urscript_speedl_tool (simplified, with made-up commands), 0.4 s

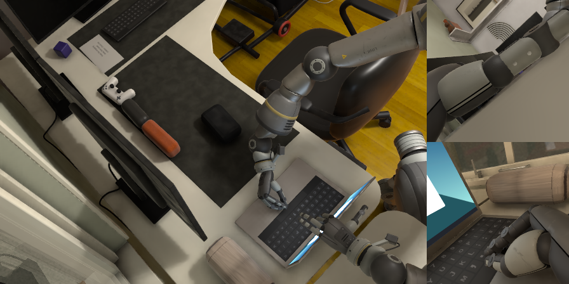R -8 1220 485, 61 55 -57, -61 -14 -78, 0, tips 12 35 104, 18 42 106, 3 41 105, -9 36 98, -16 39 89. L 81 1063 368, -45 76 46, 54 65 -54, 2, tips 104 -16 34, 16 -30 83, 4 -31 83, -11 -93 101, -30 -101 75. Camera 1252, -16 85 51, 98 18 0

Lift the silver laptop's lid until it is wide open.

right: speedl(in_tool([0.000, 0.000, 0.000, 0.00, 0.00, 0.00]), a=5)
right: rq_move(255)
right: set_thumb([0.000, 0.000, 0.000])
right: set_index([0.000, 0.000, 0.000])
right: set_middle([0.000, 0.000, 0.000])
right: set_ring([0.000, 0.000, 0.000])
right: set_little([0.000, 0.000, 0.000])
left: speedl(in_tool([0.001, 0.018, -0.006, -0.02, 0.01, 0.03]), a=5)
left: rq_move(255)
left: set_thumb([0.000, 0.000, 0.000])
left: set_index([0.007, 0.002, 0.000])
left: set_middle([0.006, 0.000, -0.001])
left: set_ring([0.000, 0.000, 0.000])
left: set_little([0.000, 0.000, 0.000])
